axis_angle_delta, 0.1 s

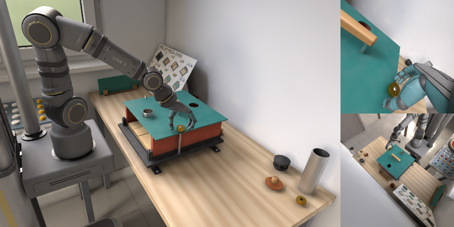R 407 -158 160, 0 0 -100, 94 -35 -1, 47, tips 13 9 104, 18 68 105, 3 69 105. Base. Camera 7 -748 601, 45 75 -48, 87 -50 4

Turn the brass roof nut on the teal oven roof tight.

position: -0.1 -0.1 -0.1; gripper: 4.0; thumb: 0.0 0.5 0.0; index: 0.0 -0.5 0.0; middle: 0.0 -0.5 0.0
base: 0.0 0.0 0.0
